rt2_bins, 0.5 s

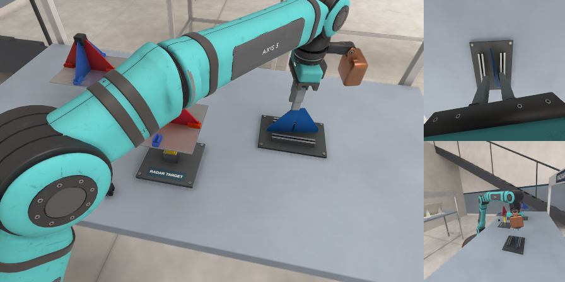R 474 -728 115, 0 0 -100, 97 -24 0, 22. Base. Camera -31 -393 557, 67 -16 -72, -22 -98 1

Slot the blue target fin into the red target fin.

0 129 126 122 129 129 128 203 128 128 128
